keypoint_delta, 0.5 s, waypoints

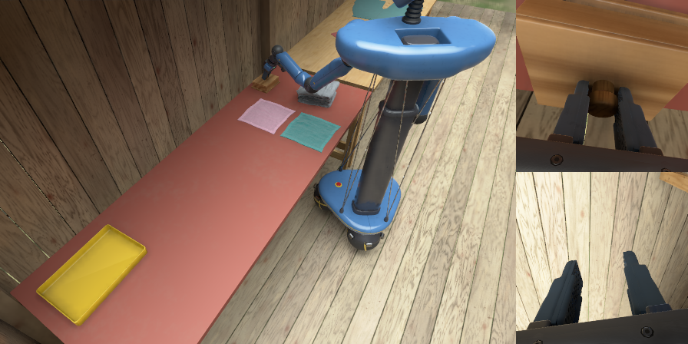R 987 1321 1830, 6 99 15, -95 1 32, 44. L 11 1184 2000, -35 91 24, -58 0 -81, 29. Base. Camera 2055, -2 73 69, 100 3 0

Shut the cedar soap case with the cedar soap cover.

R500500500 L501500500489501484511501515 B500500500
